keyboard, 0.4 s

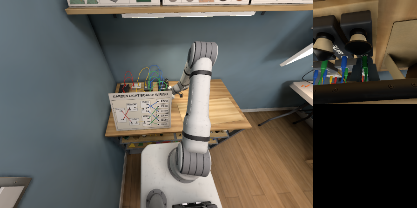R 48 705 583, -69 73 1, 0 2 -100, 11. Base. Camera 772, 0 80 60, 100 0 0

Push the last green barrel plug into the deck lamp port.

> a1 f8 x10
